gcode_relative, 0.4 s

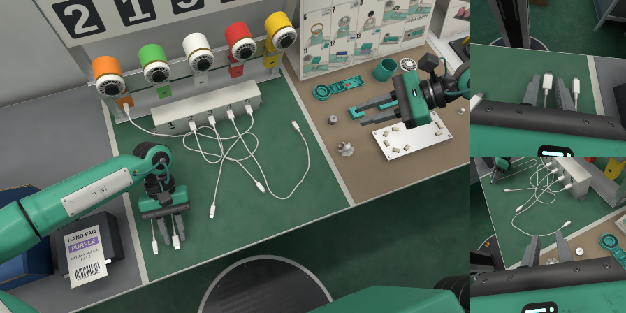R 469 -329 180, 26 72 -64, 94 -34 -1, 27. L 379 175 16, -77 8 -64, 10 99 0, 27. Base. Camera 253 84 766, 34 -15 -93, -34 -94 3

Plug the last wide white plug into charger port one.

T2 G91 G1 X0.0 Y0.0 Z0.0 A0.0 B0.0 C0.0 S0.0
